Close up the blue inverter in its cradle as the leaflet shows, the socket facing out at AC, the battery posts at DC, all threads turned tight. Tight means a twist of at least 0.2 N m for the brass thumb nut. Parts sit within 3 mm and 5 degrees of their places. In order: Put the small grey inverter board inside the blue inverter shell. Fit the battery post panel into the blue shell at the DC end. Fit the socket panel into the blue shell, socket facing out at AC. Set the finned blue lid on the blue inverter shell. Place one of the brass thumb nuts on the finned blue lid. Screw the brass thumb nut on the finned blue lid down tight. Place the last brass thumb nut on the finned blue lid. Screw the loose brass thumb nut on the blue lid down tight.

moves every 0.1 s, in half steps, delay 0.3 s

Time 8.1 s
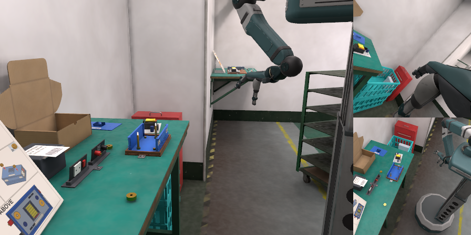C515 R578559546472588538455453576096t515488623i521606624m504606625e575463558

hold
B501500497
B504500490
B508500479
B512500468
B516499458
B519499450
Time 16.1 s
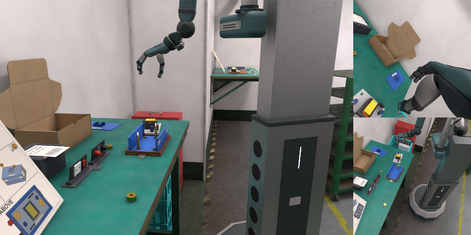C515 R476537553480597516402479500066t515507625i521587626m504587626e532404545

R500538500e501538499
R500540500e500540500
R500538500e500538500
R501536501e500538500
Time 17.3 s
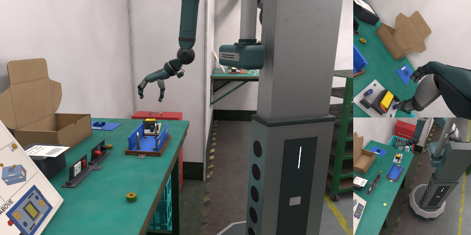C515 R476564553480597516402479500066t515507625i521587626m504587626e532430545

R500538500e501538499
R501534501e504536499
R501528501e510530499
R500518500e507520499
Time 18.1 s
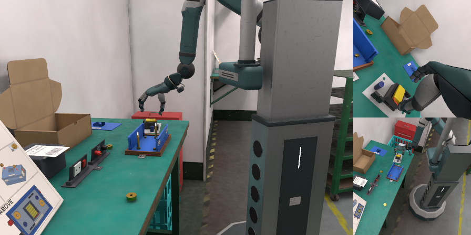C515 R476577553479597516402479500066t515507625i521587626m504587626e533446545

hold
R499520501
R497538503
R497542503
R499536501
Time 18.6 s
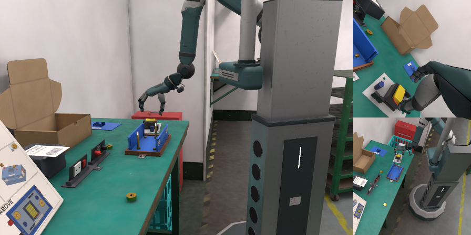C515 R476577553480597516402479500066t515507625i521587626m504587626e533446545

R500532500
R500528500
R500518500
hold
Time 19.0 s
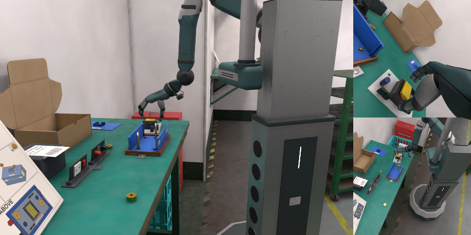C515 R475585553480597516402479501066t515507625i521587626m504587626e528453546

hold
Rt500504500i500497500m500495500
hold
Rt500504500i500496500m500495500
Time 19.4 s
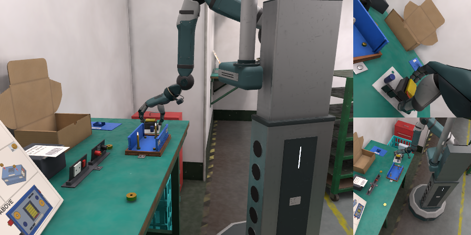C515 R475589553480597516402479500066t515507625i521587626m504587626e526457546

Rt500504500i500496500m500494500
Rt500504500i500496500m500494500
Rt500504500i500496500m500494500
Rt500504500i500495500m500500499
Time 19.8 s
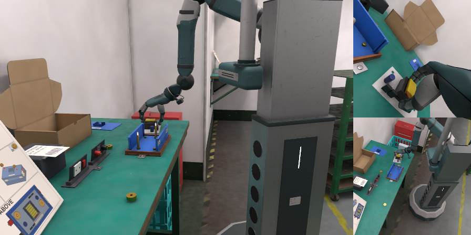C515 R475589553480597516402479500059t515510625i521584626m504583626e526457546

Rt500504500i500500499
Rt500504500i500501500
Rt500504500
Rt500503499i500496500m500498500
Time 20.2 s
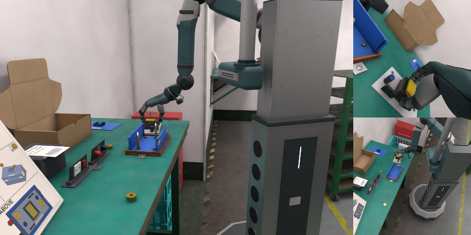C515 R475589553479597516402479500050t515514625i521580626m504578626e526456546

Rt500512498i500489499m500495499
Rt501520496i500484498m500492499
Rt502522495i500484497m500492498
Rt502523495i499483497m500491498
Rm500491498
R501500501499500499500t502523494
R501502501
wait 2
R501490501
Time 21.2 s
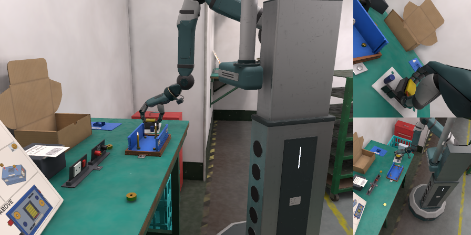C515 R475589553479597516402479501044t515519624i520577625m504578625e526456546

R501476501
R500456503500502500500
R500438503
R496418498500500500500
R490408493500498500500
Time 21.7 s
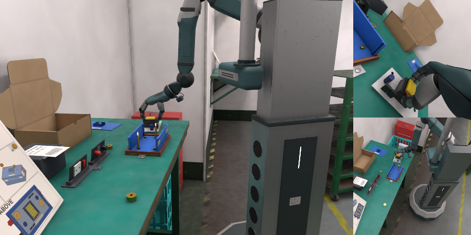C515 R475586553480597516402479501044t516519624i520577625m504578625e527454546

R474410481500494500500
R457426469500492500500
R444454459500490500500t501523495m500491498
R443482455500490500500
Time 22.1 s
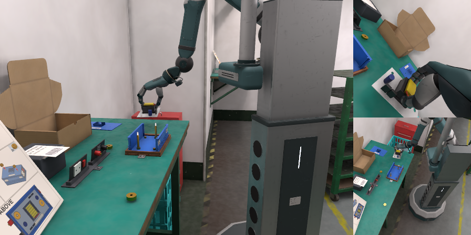C515 R473568552479597515402479500044t516519624i520577625m504578625e537440544

R453496459500490500500
R468500469
R483498483
R494498494500498500500
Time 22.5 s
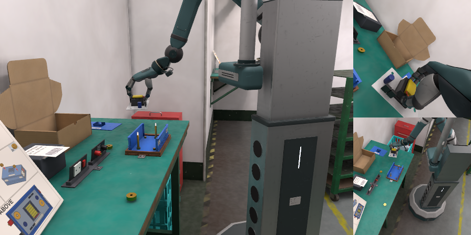C515 R462560543479597514402479493044t516518624i520577625m504577625e541436539

R500498497
hold
R500498500500500503500
hold
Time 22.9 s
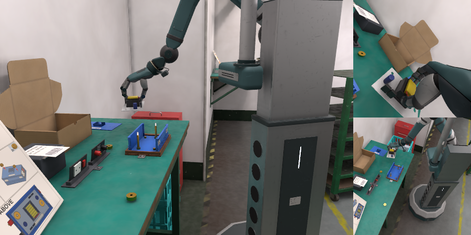C515 R459560540479597513403480490044t516518624i520577625m504577625e540437537

B497500499
Rt500524495i501486498m501491498 B489500494
B478500487
B466501481
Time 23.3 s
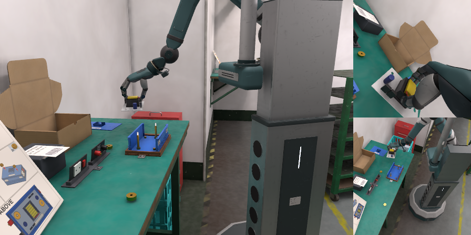C515 R459560540478597513403479490044t516518624i520577625m504577625e540437537

R503498497 B455501475
R503498500 B447501472
B441502469
B437502465
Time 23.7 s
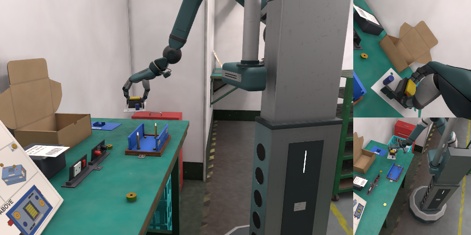C515 R462560536478597514402479495044t514518624i522577625m505578625e542437531

B435502465
B436502466
B439502467
Rt503524494 B444502470
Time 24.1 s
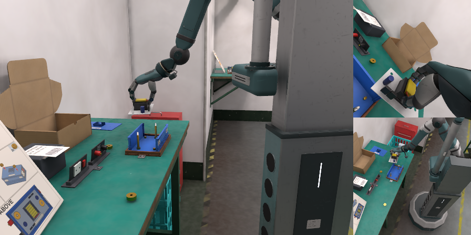C515 R470560524480597516402479504044t514518624i522577625m505578625e549437512

B452501474
B460501480
B471501485
R499498501 B482500491
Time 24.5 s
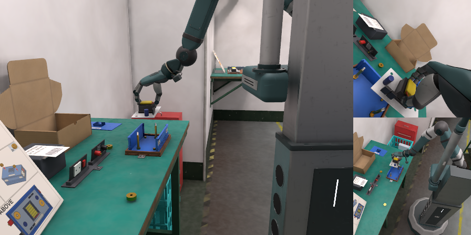C515 R476560512481597518403479514044t515518624i522577625m505578625e554437491

hold
R501500501
hold
hold
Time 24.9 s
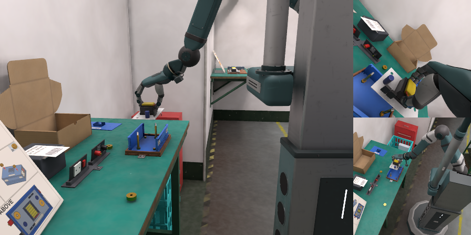C515 R478560505482597519404479518044t515518624i522577625m505578625e555437481

hold
R500498500
hold
hold
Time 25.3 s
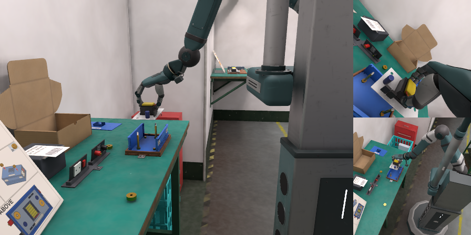C515 R478560505482597519404479517044t515518624i522577625m505578625e555437480

R502500482499498501500
R504504463496496501500
R504516458496496501500
R504528460496496501500
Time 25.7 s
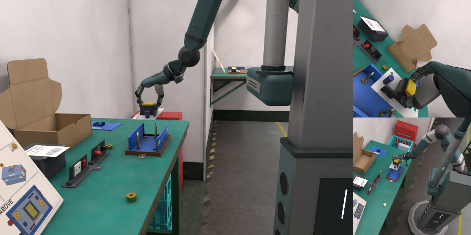C515 R478560505482597519404479517044t515518624i522577625m505578625e555437480

R503534475
R502532490t503523494i499486497m499490497
R500520497
hold
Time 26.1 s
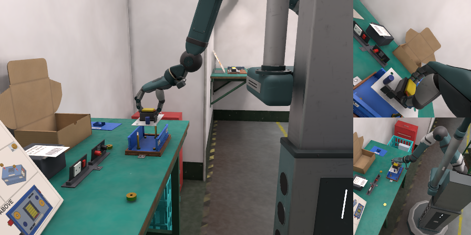C515 R479565497481597515404478515044t515518624i522577625m505578625e553439478

hold
hold
hold
hold
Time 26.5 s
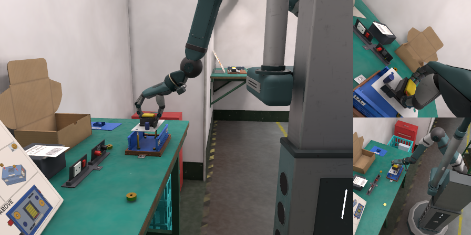C515 R479569496481597515404478515044t517518624i521577625m504577625e550442478

R501500499
R500502497501498499500
R500504494501496499500
R500506494t500523495
R500506497501498499500
R500508500
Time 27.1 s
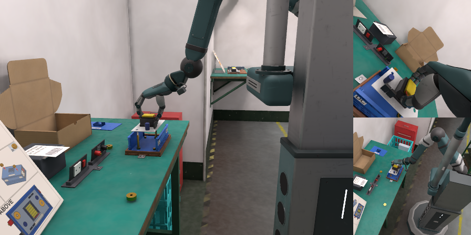C515 R479569496481597515403479515044t517518624i521577625m504577625e550442478

R500510500
R501510499
R501514499500500500500
R500498500
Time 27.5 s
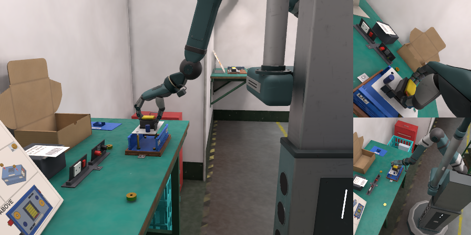C515 R479571495481597516403479513044t516518624i521577625m504577625e549443478

hold
hold
hold
hold
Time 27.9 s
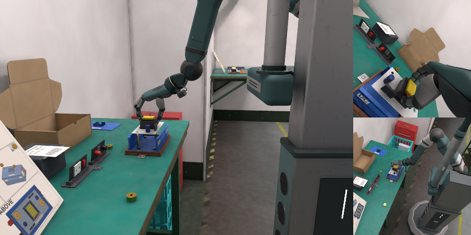C515 R479571495481597516403478513044t515518624i521577625m503577625e548443478

hold
R501490501
R503484500
R503486500
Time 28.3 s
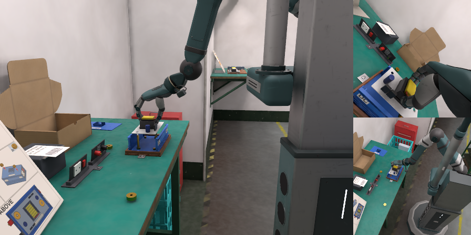C515 R479571495481597516403479513044t515518624i521577625m504577625e548443478

hold
hold
hold
R499498501
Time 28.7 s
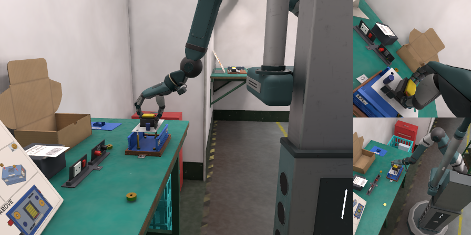C515 R479569495481597516403479513044t515518624i521577625m504577625e550442478

R500498503497502500500
hold
hold
hold
R501500499
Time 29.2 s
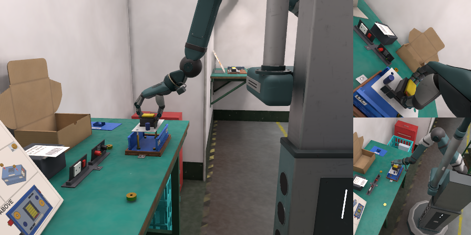C515 R479569496481597515403479514044t515518624i521577625m504577625e550442478

R500506497499502501500
R500510497
R499510499
R499508499
R500508500500500500500
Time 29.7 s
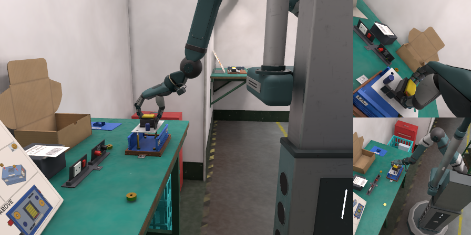C515 R479570495481597515403479515044t515518624i521577625m504577625e549442478

R501512499
R500498500
hold
Rt500524494i500487498
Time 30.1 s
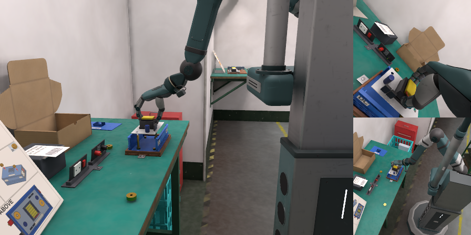C515 R479571495480597515404478515044t515518624i521577625m504577625e548444478

hold
hold
hold
R503490500
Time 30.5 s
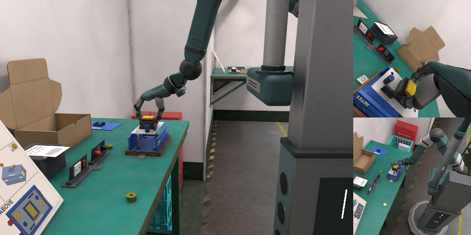C515 R479571495481597514403479515044t515518624i521577625m504577625e548443478

R503484500
R500486500
R500494500
hold
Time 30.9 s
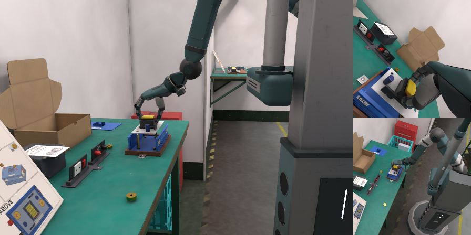C515 R479570495481597514403479515044t514518624i521577625m504577625e549443478

hold
hold
R503498500499502499500
hold
hold
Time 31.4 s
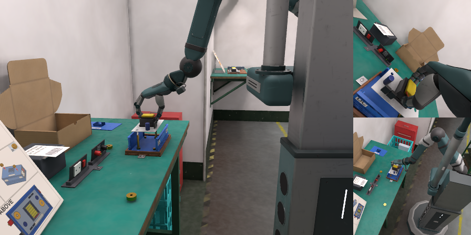C515 R479569495481597514403479515044t514518624i521577625m504577625e550442478

Rt502524495m501490497
hold
R500498500501500501500
R500502500500500503500
R500508500
R500510500500500503500
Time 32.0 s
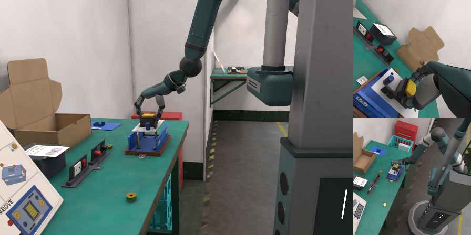C515 R479569495482597514403480516044t514518624i521577625m504577625e550442478

R500508500
R501510499
R501510499
R500498500
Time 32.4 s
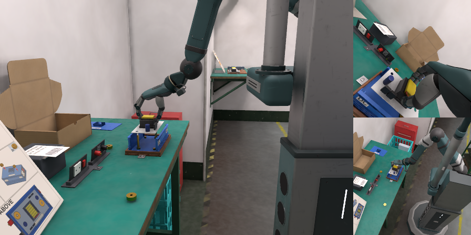C515 R479570495480597514404478516044t515518624i521577625m504577625e549443478

hold
hold
hold
hold
